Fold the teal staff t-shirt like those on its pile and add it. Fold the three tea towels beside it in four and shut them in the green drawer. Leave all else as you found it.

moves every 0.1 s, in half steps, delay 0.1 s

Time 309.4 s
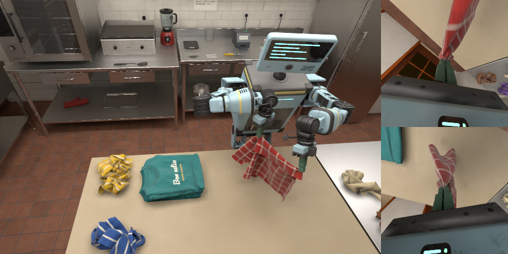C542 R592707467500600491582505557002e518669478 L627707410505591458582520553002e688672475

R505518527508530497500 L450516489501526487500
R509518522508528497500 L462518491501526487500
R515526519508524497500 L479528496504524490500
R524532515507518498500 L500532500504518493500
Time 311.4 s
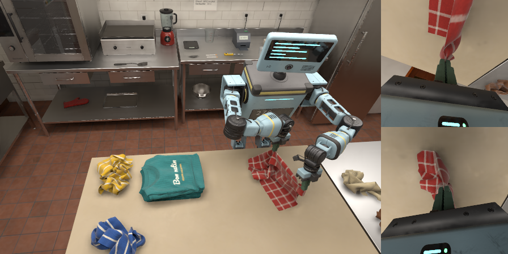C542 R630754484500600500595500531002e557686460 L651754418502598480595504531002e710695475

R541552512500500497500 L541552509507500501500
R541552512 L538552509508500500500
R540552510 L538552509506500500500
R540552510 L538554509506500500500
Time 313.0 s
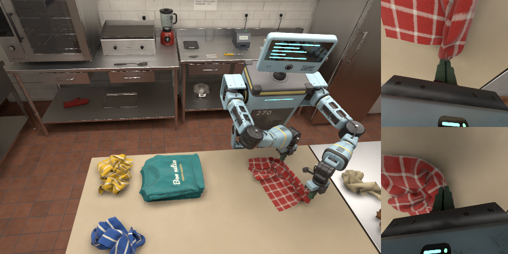C542 R649780488500600500595500531002e581704461 L671780422501600492595502531002e723709481

hold
hold
hold
hold
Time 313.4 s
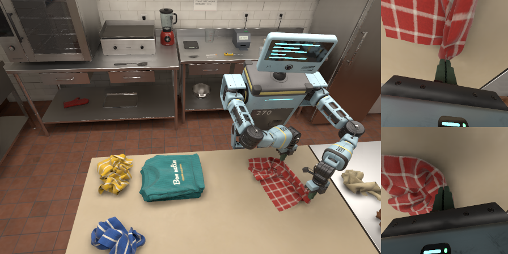C542 R649780488500600500595500531002e581704461 L671780422501600492595502531002e723709481

hold
hold
hold
hold
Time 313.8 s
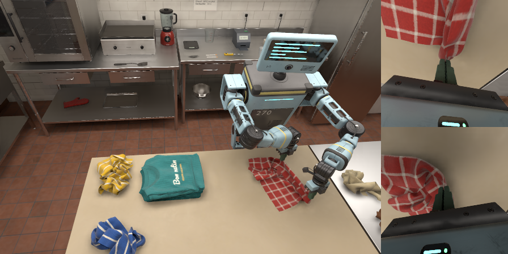C542 R649780488500600500595500531002e581704461 L671780422501600491595502531002e723709481

R500500500500500500528
hold
hold
hold
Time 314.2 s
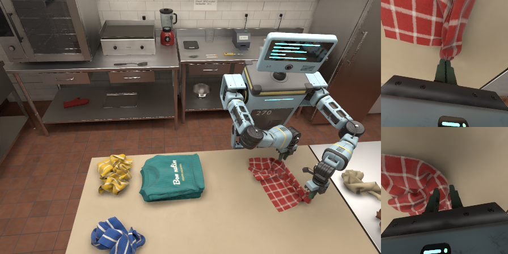C542 R649780488500600500595500531030e581704461 L671780422501600491595502531002e723709481

hold
hold
R496496499500498500500
R484484493500492500500
R471472487501484501500
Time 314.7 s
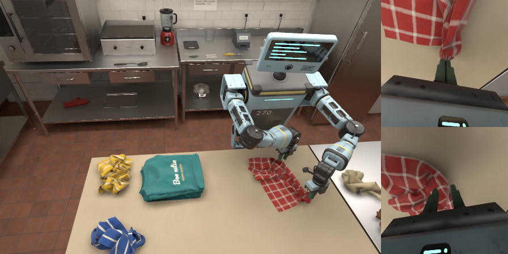C542 R649779488500600500595500532030e581704461 L671780422501600491595502531002e723709481

R456466477500474503500
R445466467499466501500
R444466458500462500500
R446470452500462500500
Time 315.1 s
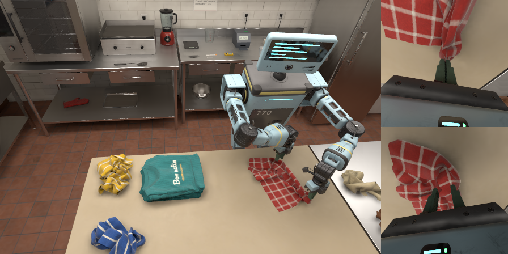C542 R640772484500600500587500549030e571698459 L671780422501600491595502531002e723709481

R451476448499464501500
R455480446500464503500
R463484446500462503500
R472490446499462501500
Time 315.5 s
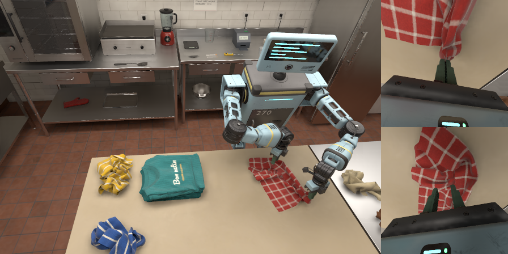C542 R629766473500600500570500571030e556693460 L671780422501600491595502531002e723709481

R479498447500462500500e477488503
R487502447500462500500e487492502
R494502439499462501500
R497504434499462501500
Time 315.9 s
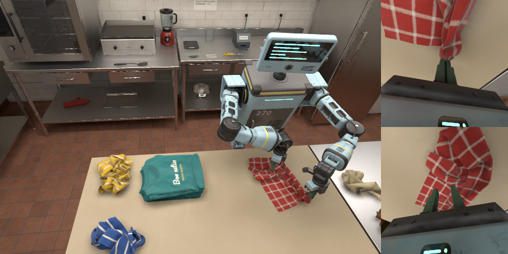C542 R624765461500600501546499589030e550691460 L671780422501600491595502531002e723709481

R501510429500462500500
R502512428500464500500
R505512428499464501500
R508514428499462501500
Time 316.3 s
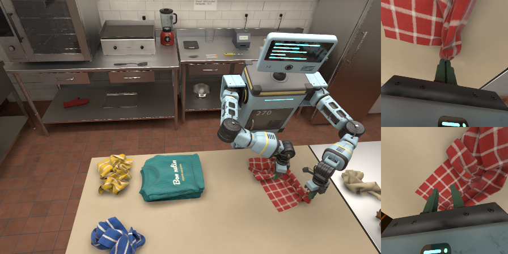C542 R624767445500600501520499598030e552693460 L671780422501600491595502531002e723709481

R511518430499462501500
R512522435500462500500e538514498
R515528437500464500500
R518538443497468500500
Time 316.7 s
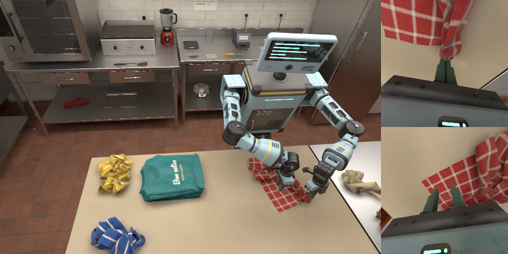C542 R626771430500600501491499600030e559696459 L671780422501600491595502532002e723709481

R519560454499474501500
R517568461500480500500
R513558474499486499500
R510540484497492500500
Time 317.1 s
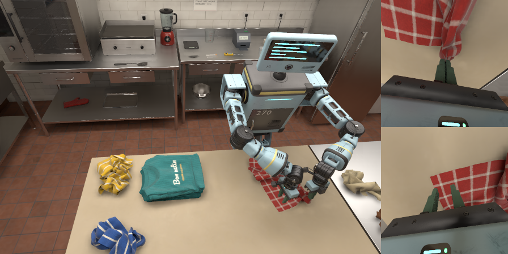C542 R629783419500600501471499596030e570705460 L671780422501600491595502531002e723709481

R504518493
R501506499500498500500
hold
hold
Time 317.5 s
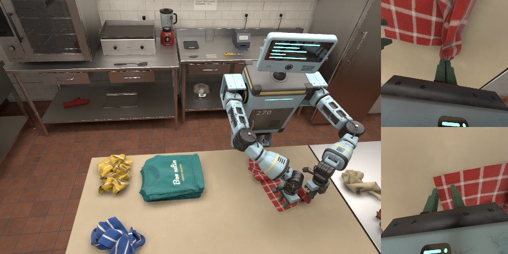C542 R630788417500600500467499594030e573709461 L671780422501600491595502531002e723709481

R500500500
R499504499
R499508499500502500500
R499512499
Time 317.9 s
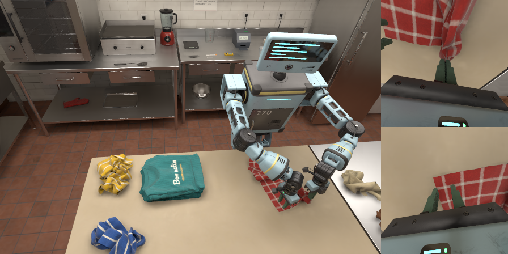C542 R630789417500600500467499594030e573709461 L671780422501600491595502531002e723709481

R499512499
R499510499
R499510499
R499512499499502499500
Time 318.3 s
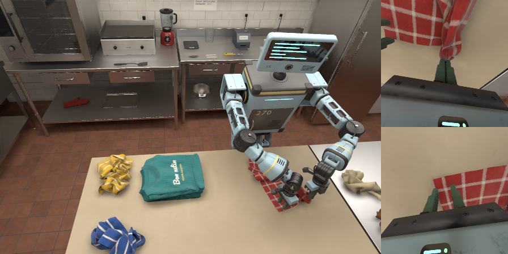C542 R630791416500600501468499595030e574711461 L671780422501600491595502531002e723709481

R499512499
R499510499
R499510499
R499512499
